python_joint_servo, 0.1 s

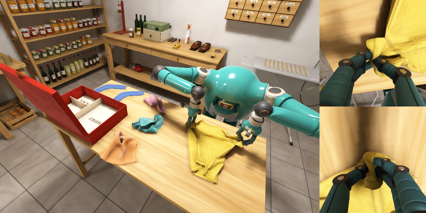R joints 119 72 -72 124 102 -90 -101, 427 -152 43, 0 0 -100, -100 1 0, 1, tips 0 -12 147, 12 6 147, -12 6 148. L joints 111 71 -59 126 -77 98 -21, 410 152 61, 0 0 -100, -23 -97 0, 0, tips 0 8 146, 12 -4 148, -12 -4 147. Torso joints 332. Base. Camera 1116 -7 714, -68 -37 -63, -51 86 5
right.servo_j([2.072, 1.257, -1.263, 2.156, 1.783, -1.565, -1.756])
right.gripper.move(0.001)
right.move_thumb(0.000, -0.012, 0.147)
right.move_index(0.012, 0.006, 0.147)
right.move_middle(-0.012, 0.006, 0.148)
left.servo_j([1.938, 1.233, -1.024, 2.205, -1.347, 1.705, -0.361])
left.gripper.move(0.000)
left.move_thumb(0.000, 0.008, 0.146)
left.move_index(0.012, -0.004, 0.148)
left.move_middle(-0.012, -0.004, 0.147)
torso.move(0.332)
base.move(0.000, 0.000, 0.000)

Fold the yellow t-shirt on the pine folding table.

right.servo_j([2.072, 1.248, -1.264, 2.150, 1.781, -1.566, -1.753])
right.gripper.move(0.000)
right.move_thumb(0.000, 0.020, 0.128)
right.move_index(0.012, -0.017, 0.135)
right.move_middle(-0.012, -0.019, 0.134)
left.servo_j([1.893, 1.294, -1.008, 2.223, -1.358, 1.692, -0.491])
left.move_thumb(0.000, -0.020, 0.128)
left.move_index(0.012, 0.021, 0.134)
left.move_middle(-0.012, 0.017, 0.134)
